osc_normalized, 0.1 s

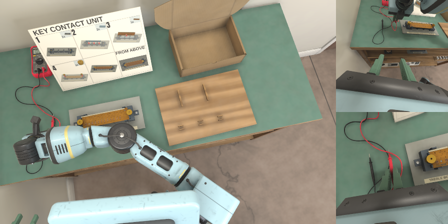R 715 -106 66, 35 -34 -87, -70 -72 0, 8. L 534 159 155, 42 -65 -64, -84 -54 -1, 45. Base. Camera 230 -237 1049, 13 -21 -97, -82 -57 1

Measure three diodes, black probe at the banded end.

[-0.005, -0.009, 0.023, -0.029, 0.005, 0.068, 1.00, 0.023, -0.028, -0.009, 0.000, 0.000, 0.007, 0.19, 0.000, 0.000, 0.000]
